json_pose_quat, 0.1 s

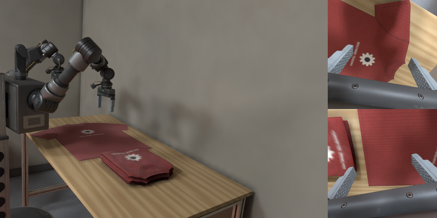R 395 -349 274, 0 0 -100, 0 100 0, 110. L 313 48 312, 0 0 -100, 0 100 0, 110. Base. Camera -657 -1670 665, 75 62 -22, 65 -75 10
{"right": {"position": [0.395, -0.349, 0.274], "rotation": [0.000, -0.001, -1.000, 0.000], "gripper": 0.110}, "left": {"position": [0.313, 0.048, 0.312], "rotation": [0.000, 0.000, -1.000, 0.000], "gripper": 0.110}, "base": [0.000, 0.000, 0.000]}

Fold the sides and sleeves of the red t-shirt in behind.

{"base": [0.000, 0.000, -0.006]}
